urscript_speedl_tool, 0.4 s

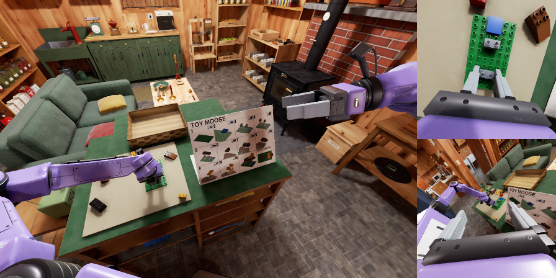R 197 209 325, -92 33 20, 30 30 91, 94. L -251 636 389, -12 94 31, 93 0 37, 33. Base. Camera 1522, 0 70 71, 100 0 0

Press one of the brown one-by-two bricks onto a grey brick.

speedl(in_tool([0.000, 0.000, 0.000, 0.00, 0.00, 0.00]), a=5) # right
rq_move(0) # right
speedl(in_tool([0.002, 0.000, -0.004, 0.00, 0.01, 0.00]), a=5) # left
rq_move(132) # left
set_base([0.000, 0.000, 0.000])
